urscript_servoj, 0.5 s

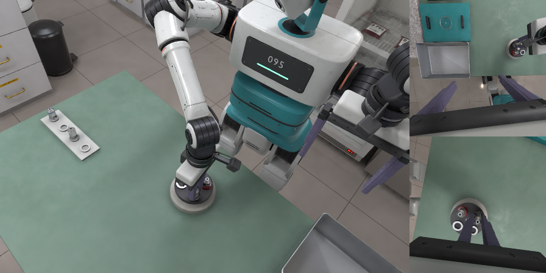R joints 118 1 -128 80 -52 64 147, 481 -2 79, 0 0 -100, 100 6 0, 22. L joints 138 51 -101 101 125 -110 53, 372 260 333, 0 0 -100, 0 -100 0, 128. Torso joints 378. Base. Camera 830 198 824, -55 -31 -78, -59 80 10
servoj([2.0632, 0.0229, -2.2276, 1.3983, -0.9012, 1.1119, 2.5577]) # right
rq_move(211) # right
servoj([2.4167, 0.8943, -1.7689, 1.7559, 2.1873, -1.9262, 0.9220]) # left
rq_move(0) # left
set_torso([0.378])
set_base([0.000, 0.000, 0.0000])

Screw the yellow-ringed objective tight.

servoj([2.0604, 0.0259, -2.2269, 1.4029, -0.9066, 1.1104, 2.5433]) # right
rq_move(183) # right
set_base([0.000, 0.000, 0.0001])
